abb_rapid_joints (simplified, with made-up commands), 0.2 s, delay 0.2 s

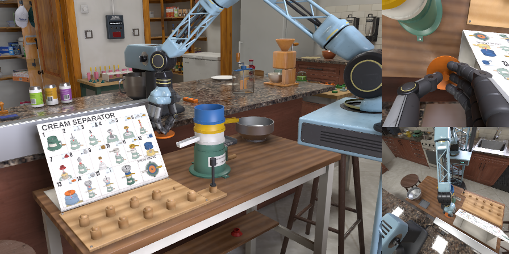R joints -6 47 9 88 -5 44 -65, 801 166 152, 2 5 -100, 16 99 6, 14, tips 0 -18 175, 30 12 177, 0 19 179, -30 12 177. Torso joints 564. Base. Camera -263 1158 573, 65 -71 -28, -74 -67 -3
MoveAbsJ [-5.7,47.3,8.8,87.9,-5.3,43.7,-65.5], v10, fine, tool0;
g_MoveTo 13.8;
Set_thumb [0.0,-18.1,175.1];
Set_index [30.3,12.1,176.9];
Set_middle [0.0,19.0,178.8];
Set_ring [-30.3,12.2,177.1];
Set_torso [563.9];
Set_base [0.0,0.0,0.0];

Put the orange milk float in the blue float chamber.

MoveAbsJ [-5.4,37.9,8.5,91.6,-3.5,49.0,-61.5], v300, fine, tool0;
g_MoveTo 0.0;
Set_thumb [0.0,-17.6,175.2];
Set_index [30.3,14.1,177.9];
Set_middle [0.0,14.0,177.8];
Set_ring [-30.3,14.2,178.1];
Set_base [-0.2,0.0,0.0];
